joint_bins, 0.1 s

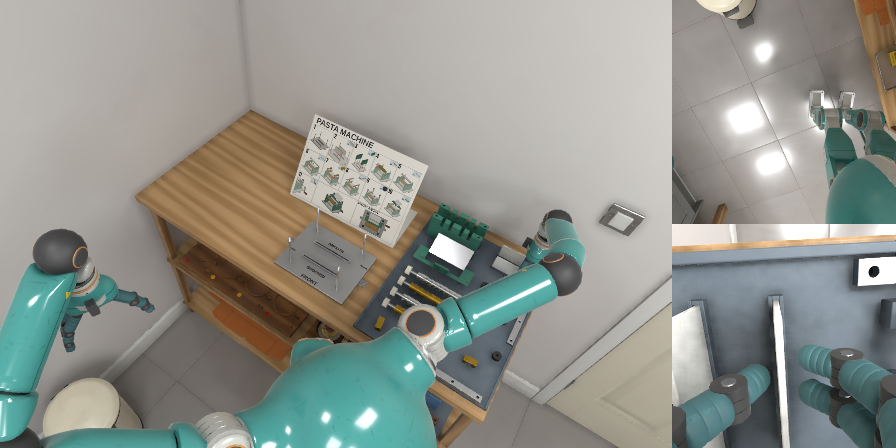R joints 89 125 -123 69 -52 67 12, 130 -762 64, -2 5 -100, -43 90 6, 16, tips 0 -17 146, 12 16 147, -12 16 147. L joints 151 93 -98 102 -52 115 -46, 331 330 408, 0 0 -100, 0 -100 0, 126, tips 0 75 145, 12 -74 147, -12 -74 147. Torso joints 469. Base. Camera -221 211 1249, 52 -36 -78, -51 -86 6

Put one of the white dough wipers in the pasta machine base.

128 128 128 128 128 128 128 19 128 132 128 128 124 128 128 124 128 128 128 128 128 128 128 128 255 128 128 128 128 128 128 128 128 128 128 128 128 128
